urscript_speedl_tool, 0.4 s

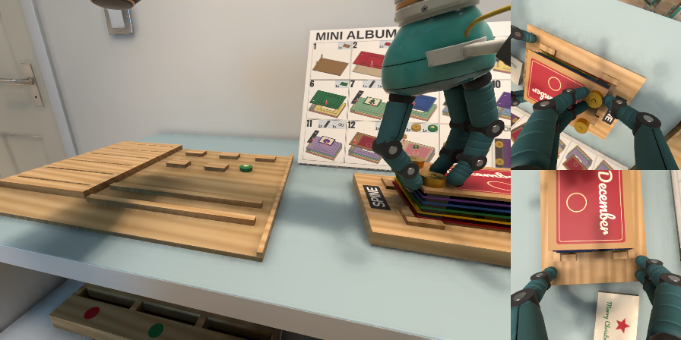R 354 125 222, -35 93 13, 26 -3 96, 115, tips 0 -66 145, 12 65 147, -12 66 146. L 188 91 233, 24 97 2, -97 24 -8, 20, tips 0 19 147, 12 -18 148, -12 -18 147. Base. Head 30 21. Camera 1020, 0 36 93, 100 0 0

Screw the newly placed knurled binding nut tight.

speedl(in_tool([0.000, 0.000, 0.000, 0.00, 0.00, 0.00]), a=5) # right
rq_move(31) # right
set_thumb([0.000, 0.003, 0.002]) # right
set_index([0.000, 0.000, 0.000]) # right
set_middle([0.000, -0.003, 0.000]) # right
speedl(in_tool([-0.001, -0.002, 0.000, 0.00, 0.00, 0.01]), a=5) # left
rq_move(247) # left
set_thumb([0.000, -0.015, 0.000]) # left
set_index([0.000, 0.020, 0.000]) # left
set_middle([0.000, 0.019, 0.000]) # left
set_base([0.000, 0.000, 0.000])
set_head([0.00, 0.00])
